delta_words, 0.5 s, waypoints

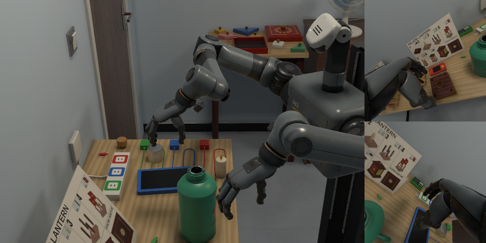R -74 768 1197, 0 100 0, -100 0 3, 66, tips 17 5 123, 27 88 125, 6 88 124, -16 88 121. L 118 730 852, 1 100 0, 97 -1 23, 70, tips 17 -4 123, 28 -90 125, 6 -90 125, -16 -90 121. Camera 1818, -2 51 86, 100 4 0

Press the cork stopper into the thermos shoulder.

R left 86 down 50 away 155 tipaway 0 open 1t500499500i500500500m500500500r500500500 L right 0 tipaway 0 open 1t500500500i500500500m500500500r500500500
